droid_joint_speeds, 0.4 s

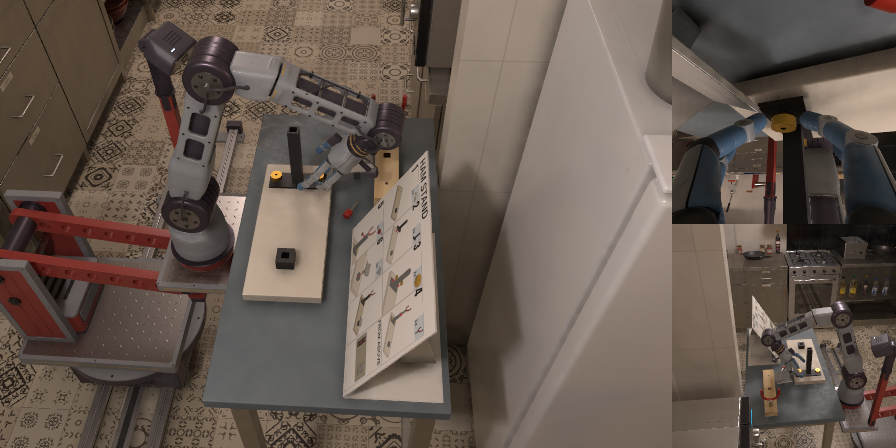R joints 2 12 102 9 106 101, 640 27 64, -64 17 -75, -25 -97 -1, 34, tips 18 -25 146, 18 25 146, -18 64 148, -18 -65 148. Torso joints 138. Base. Camera 784 -1029 1121, -6 64 -76, 100 7 -2

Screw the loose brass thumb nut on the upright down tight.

[-0.02, -0.05, 0.05, 0.19, -0.04, 0.06, 0.73, 0.000, 0.000, 0.000, 0.000, 0.000, 0.000, 0.000, 0.016, -0.003, 0.000, -0.016, -0.002, 0.000, 0.000, 0.000, -0.002]
